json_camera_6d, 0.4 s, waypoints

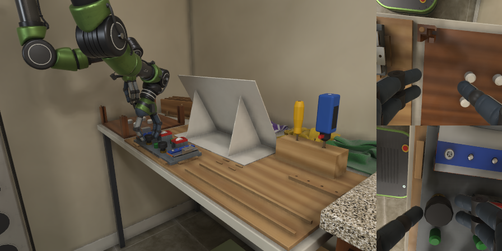R -156 42 1003, 5 96 28, 67 -24 71, 38, tips 0 -28 145, 12 27 146, -12 27 147. L -265 -119 1181, 5 96 27, -58 -20 79, 44, tips 0 31 146, 12 -30 146, -12 -30 147. Base. Camera 366, -5 -96 -28
{"right": {"position": [-0.156, 0.042, 1.003], "rotation": [-0.745, -0.152, 0.650, 0.665, -0.243, 0.706], "gripper": 0.038, "thumb": [0.000, -0.028, 0.145], "index": [0.012, 0.027, 0.146], "middle": [-0.012, 0.027, 0.147]}, "left": {"position": [-0.265, -0.119, 1.181], "rotation": [-0.817, 0.195, -0.543, -0.575, -0.196, 0.794], "gripper": 0.044, "thumb": [0.000, 0.031, 0.146], "index": [0.012, -0.030, 0.146], "middle": [-0.012, -0.030, 0.147]}, "base": [0.000, 0.000, 0.000]}

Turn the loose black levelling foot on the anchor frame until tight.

{"right": {"position": [-0.157, 0.041, 1.003], "rotation": [-0.992, 0.012, 0.122, 0.114, -0.276, 0.954], "gripper": 0.038, "thumb": [0.000, -0.028, 0.145], "index": [0.012, 0.026, 0.146], "middle": [-0.012, 0.027, 0.147]}, "left": {"position": [-0.265, -0.119, 1.181], "rotation": [-0.817, 0.196, -0.543, -0.575, -0.196, 0.794], "gripper": 0.044, "thumb": [0.000, 0.032, 0.146], "index": [0.012, -0.029, 0.146], "middle": [-0.012, -0.030, 0.147]}, "base": [0.000, 0.000, 0.000]}
